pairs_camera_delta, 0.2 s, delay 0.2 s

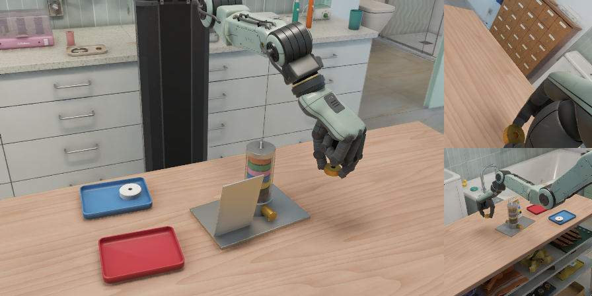R 227 37 915, -3 87 49, 75 34 -56, 14, tips 19 32 148, 21 77 150, 8 54 76, -14 52 67. Camera 1438, 3 -88 -48

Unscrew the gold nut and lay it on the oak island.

position x=-3 y=+73 z=+40 rotation rx=-1.1 ry=+16.3 rz=+9.4 grip=-14 thumb thumb_x=+1 thumb_y=+14 thumb_z=-3 index index_x=+2 index_y=-14 index_z=-4 middle middle_x=+0 middle_y=+0 middle_z=+0 ring ring_x=+0 ring_y=+0 ring_z=+0
